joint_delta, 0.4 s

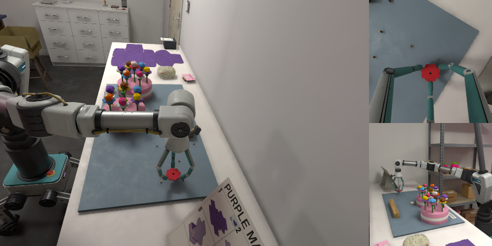R joints 122 43 -110 34 -77 95 -97, 748 -477 53, 0 -1 -100, -6 -100 1, 50, tips 0 -31 200, 27 16 200, -28 16 200. Torso joints 166. Base. Camera 642 -926 652, 20 76 -62, 98 -18 11

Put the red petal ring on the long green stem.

R594541488717519534677497t500500500i499499500m501499499 T499 B500500500
